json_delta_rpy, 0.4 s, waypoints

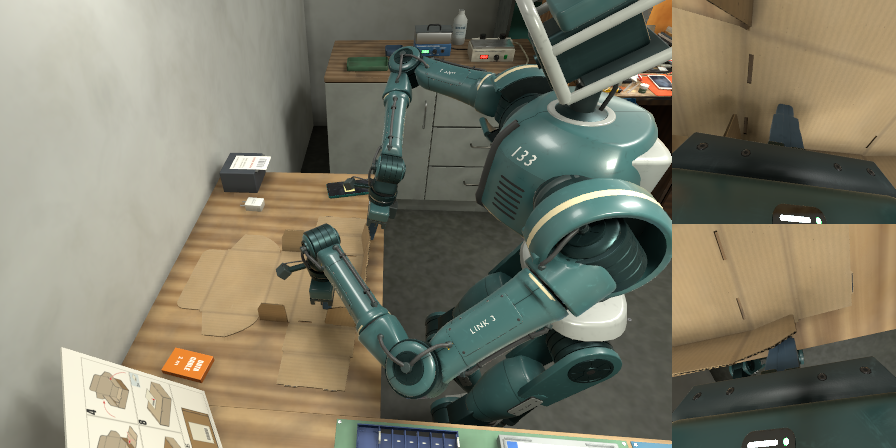R 369 -169 34, 20 -1 -98, -4 -100 0, 0. L 462 53 15, 0 -9 -100, -5 -100 9, 0. Base. Camera 357 690 798, 9 -76 -65, -100 -9 -4

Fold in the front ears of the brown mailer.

{"right": {"position": {"x": 46.3, "y": 41.8, "z": 7.6}, "rotation": {"roll": 7.8, "pitch": -0.4, "yaw": 0.0}}, "left": {"position": {"x": -2.1, "y": 2.7, "z": -10.8}, "rotation": {"roll": 0.5, "pitch": 0.7, "yaw": 0.0}}, "base": {"forward": -0.1, "left": -0.1, "turn_left": 0.0}}
